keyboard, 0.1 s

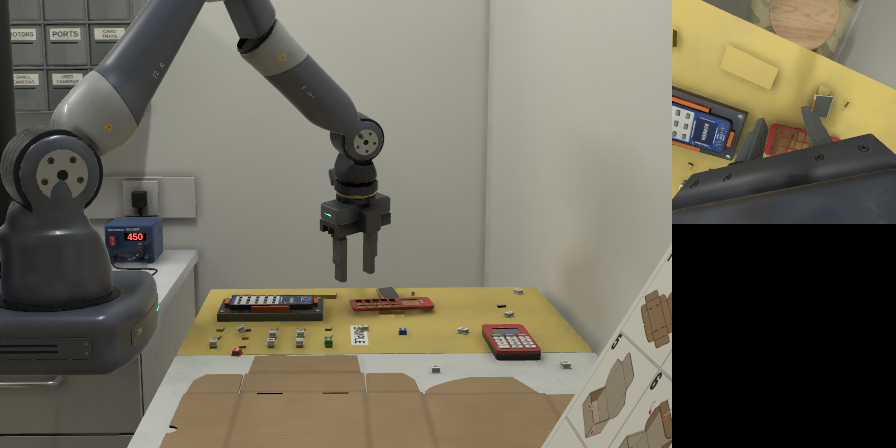R 29 337 1526, -1 99 17, 78 -10 62, 48. Base. Camera 393, 0 17 99, 100 1 0

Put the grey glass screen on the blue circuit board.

> d15 f4 w7 i1 e6 j1
